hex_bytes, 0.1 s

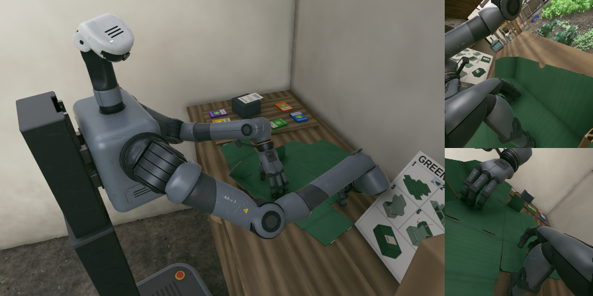R 346 778 791, -5 99 16, -25 -17 95, 33, tips 17 13 111, 27 80 112, 6 44 75, -13 40 67. L 127 775 851, 2 100 -1, -37 2 93, 84, tips 16 4 124, 28 -96 125, 6 -97 125, -17 -97 121. Base. Camera 1613, -4 57 82, 100 6 0

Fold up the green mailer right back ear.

80380A81682580580AA8380080080080080080080080080080080080080080080080080080048D8097F17F9800800800800800800800800800800800800
